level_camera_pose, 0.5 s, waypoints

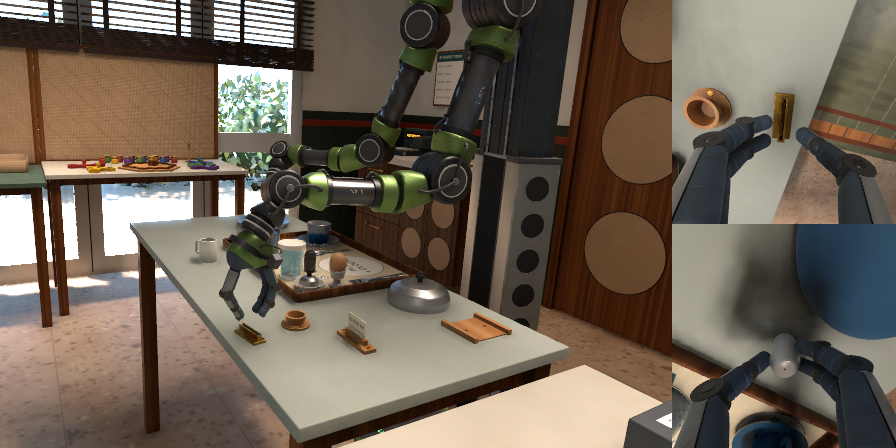R -197 404 1726, 0 100 0, 37 0 93, 25, tips 0 -22 145, 12 20 146, -12 20 147. L -145 389 929, 0 100 0, -76 0 -65, 26, tips 0 22 145, 12 -21 146, -12 -21 147. Base. Camera 448, 1 23 97, 100 -5 0
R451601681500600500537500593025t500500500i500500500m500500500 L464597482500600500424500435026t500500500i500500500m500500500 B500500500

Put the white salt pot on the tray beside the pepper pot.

R452587679500600500537500593010t500506498i500496499m500494498 Li500499500
